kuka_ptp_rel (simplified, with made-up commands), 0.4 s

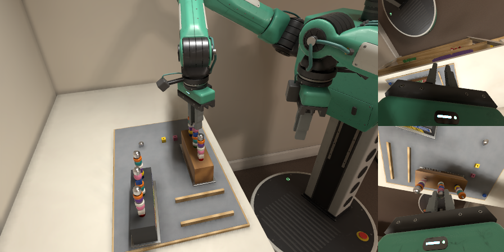R joints 124 31 -123 104 -65 71 57, 568 -147 165, 1 0 -100, 5 -100 1, 17. L joints 108 36 -85 118 109 -96 39, 453 104 241, 1 -1 -100, 71 71 0, 20. Torso joints 519. Camera 906 372 587, -42 -70 -57, -84 54 -3

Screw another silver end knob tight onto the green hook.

R: PTP_REL {A1 2.13, A2 -1.25, A3 -3.04, A4 0.08, A5 2.13, A6 -2.29, A7 44.54}
R: GRIP(7.3)
